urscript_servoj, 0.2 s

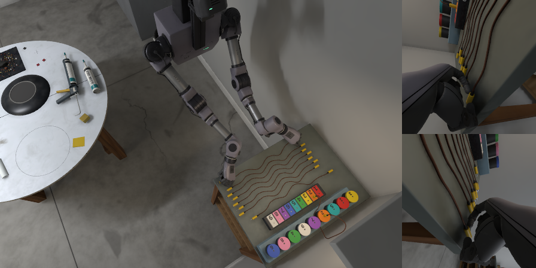R joints 46 -16 33 -68 -59 30, 705 -208 6, -2 -65 -76, 99 -13 8, 10, tips 16 28 108, 22 62 109, 5 43 74, -11 40 66, -27 38 59. L joints 42 -8 43 -58 -55 19, 705 307 7, -1 66 -75, -99 -11 -8, 9, tips 16 -29 108, 22 -62 109, 5 -43 74, -11 -40 66, -27 -38 59. Torso joints 513. Base. Camera 894 -438 1367, -33 19 -92, 50 86 -1
servoj([0.7999, -0.2864, 0.5698, -1.1914, -1.0379, 0.5274]) # right
rq_move(230) # right
set_thumb([0.016, 0.028, 0.108]) # right
set_index([0.022, 0.062, 0.109]) # right
set_middle([0.005, 0.043, 0.074]) # right
set_ring([-0.011, 0.040, 0.066]) # right
set_little([-0.027, 0.038, 0.059]) # right
servoj([0.7325, -0.1402, 0.7459, -1.0169, -0.9663, 0.3356]) # left
rq_move(231) # left
set_thumb([0.016, -0.029, 0.108]) # left
set_index([0.022, -0.062, 0.109]) # left
set_middle([0.005, -0.043, 0.074]) # left
set_ring([-0.011, -0.040, 0.066]) # left
set_little([-0.027, -0.038, 0.059]) # left
set_torso([0.513])
set_base([0.000, 0.000, 0.0000])

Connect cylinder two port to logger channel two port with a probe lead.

servoj([0.8138, -0.2854, 0.5260, -1.2352, -1.0348, 0.5605]) # right
rq_move(254) # right
set_thumb([0.016, 0.034, 0.105]) # right
set_index([0.022, 0.056, 0.106]) # right
set_middle([0.005, 0.043, 0.073]) # right
set_ring([-0.011, 0.040, 0.065]) # right
set_little([-0.027, 0.038, 0.058]) # right
servoj([0.7446, -0.1426, 0.7056, -1.0643, -0.9586, 0.3742]) # left
set_thumb([0.016, -0.028, 0.108]) # left
set_middle([0.005, -0.043, 0.075]) # left
set_ring([-0.011, -0.040, 0.067]) # left
set_little([-0.027, -0.038, 0.060]) # left
set_base([0.000, 0.000, 0.0001])
